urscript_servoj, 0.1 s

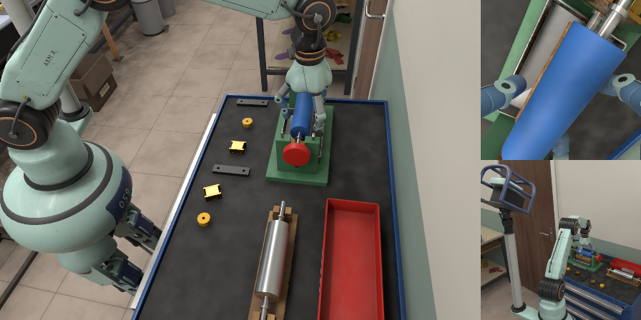R joints -8 39 72 -1 65 18, 599 83 1051, 0 0 -100, 99 -16 0, 75, tips 0 -46 146, 40 23 147, -40 23 147. Torso joints 318. Base. Camera 542 -523 1572, -13 67 -74, 99 6 -12
servoj([-0.1392, 0.6785, 1.2549, -0.0125, 1.1390, 0.3090])
rq_move(120)
set_thumb([0.000, -0.046, 0.146])
set_index([0.040, 0.023, 0.147])
set_middle([-0.040, 0.023, 0.147])
set_torso([0.318])
set_base([0.000, 0.000, 0.0000])

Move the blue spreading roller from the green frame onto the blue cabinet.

rq_move(129)
set_thumb([0.000, -0.036, 0.146])
set_index([0.032, 0.018, 0.147])
set_middle([-0.032, 0.018, 0.147])
